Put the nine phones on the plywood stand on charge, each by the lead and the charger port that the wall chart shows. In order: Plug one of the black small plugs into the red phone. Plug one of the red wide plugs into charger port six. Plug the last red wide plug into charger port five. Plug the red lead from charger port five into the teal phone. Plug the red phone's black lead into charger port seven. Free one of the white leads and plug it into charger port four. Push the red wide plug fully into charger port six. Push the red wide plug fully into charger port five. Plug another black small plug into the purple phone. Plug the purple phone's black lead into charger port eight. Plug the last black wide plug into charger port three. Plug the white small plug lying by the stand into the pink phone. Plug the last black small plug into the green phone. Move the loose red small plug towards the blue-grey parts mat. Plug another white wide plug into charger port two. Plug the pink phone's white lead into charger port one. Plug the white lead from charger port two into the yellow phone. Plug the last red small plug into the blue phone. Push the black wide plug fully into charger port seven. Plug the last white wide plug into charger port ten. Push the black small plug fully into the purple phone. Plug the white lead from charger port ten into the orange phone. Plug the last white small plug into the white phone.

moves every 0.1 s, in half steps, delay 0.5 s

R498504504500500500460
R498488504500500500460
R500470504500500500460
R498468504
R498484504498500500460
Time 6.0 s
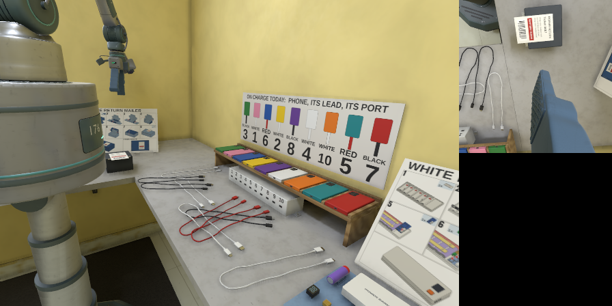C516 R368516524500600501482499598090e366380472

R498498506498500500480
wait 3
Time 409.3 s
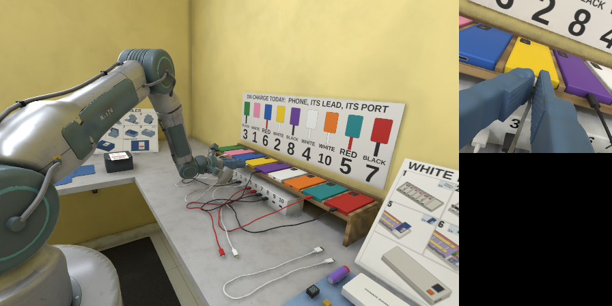C516 R513581480586511549550495414003e443494397

R506496500500494498500
R510496500
R512496505
R514496507502500500500
R516496507
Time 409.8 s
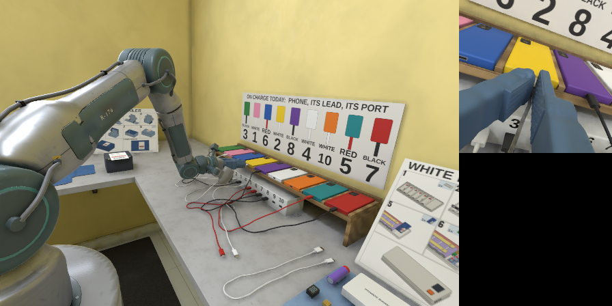C516 R513581480586511550551495414003e444494396

R518498507
hold
hold
R512498503
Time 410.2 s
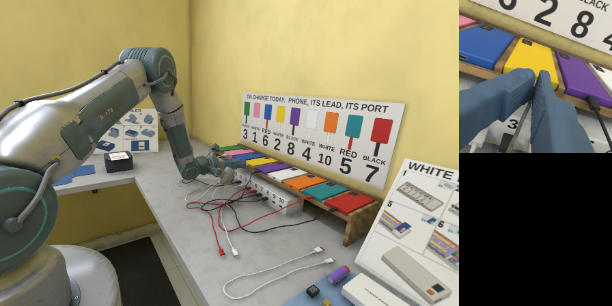C516 R513581480584511553553494416003e445494396

R508498500500500500509
R506498498
hold
hold
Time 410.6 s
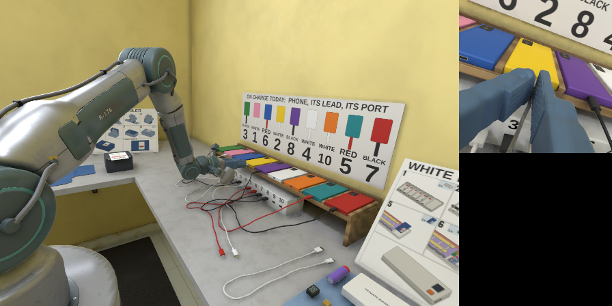C516 R513581480584511553553495416003e445494396

hold
R506494496
R504492492
R500482490
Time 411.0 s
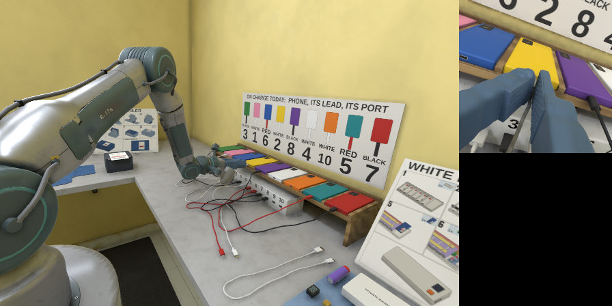C516 R513581480584512553554494416004e445494396

R495474488502502498516
R487472483
R481478479
R487486483500500500500
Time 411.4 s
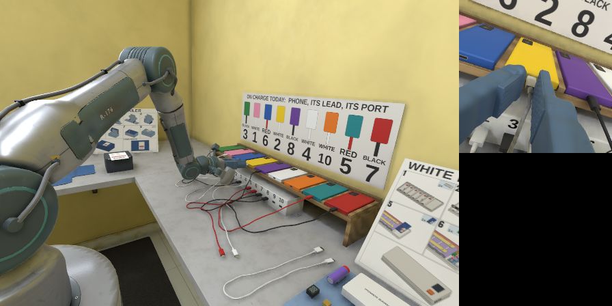C516 R514581480584512553554494416012e445493396

hold
R500498498
hold
hold
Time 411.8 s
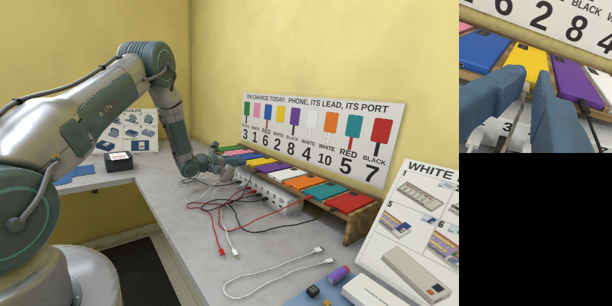C516 R513577478585511552553495415012e444490394

hold
hold
R498496498
R496496498
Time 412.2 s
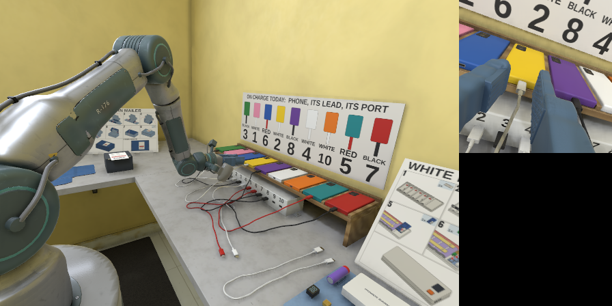C516 R511576476584511552553495415028e443488393

R494496498
R496496498
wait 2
R491502468498512500512
R487506437498524502500
R481508425498532504500
